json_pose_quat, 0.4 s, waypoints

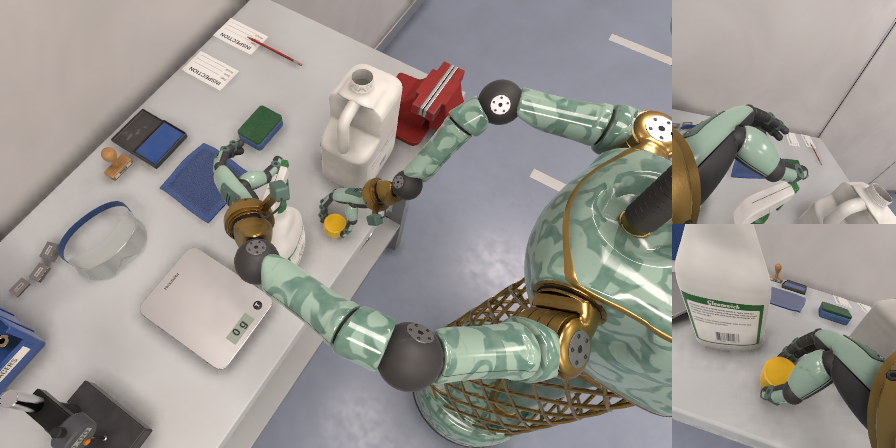R 490 89 25, 8 49 -87, 99 -15 0, 41, tips 13 11 105, 18 63 105, 4 65 106. L 558 182 346, 17 -91 -37, -98 -18 0, 50, tips 12 -8 105, 18 -70 106, 3 -71 105. Camera 218 461 969, 26 -36 -90, -83 -55 -2
{"right": {"position": [0.490, 0.089, 0.025], "rotation": [0.168, -0.731, -0.632, -0.197], "gripper": 0.041, "thumb": [0.013, 0.011, 0.105], "index": [0.018, 0.063, 0.105], "middle": [0.004, 0.065, 0.106]}, "left": {"position": [0.558, 0.182, 0.346], "rotation": [0.358, 0.635, -0.532, 0.430], "gripper": 0.050, "thumb": [0.012, -0.008, 0.105], "index": [0.018, -0.070, 0.106], "middle": [0.003, -0.071, 0.105]}}

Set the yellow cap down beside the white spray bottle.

{"right": {"gripper": 0.048, "thumb": [0.013, 0.007, 0.105], "index": [0.018, 0.067, 0.106], "middle": [0.004, 0.069, 0.106]}, "left": {"thumb": [0.013, -0.008, 0.104], "index": [0.018, -0.071, 0.105], "middle": [0.004, -0.070, 0.105]}}
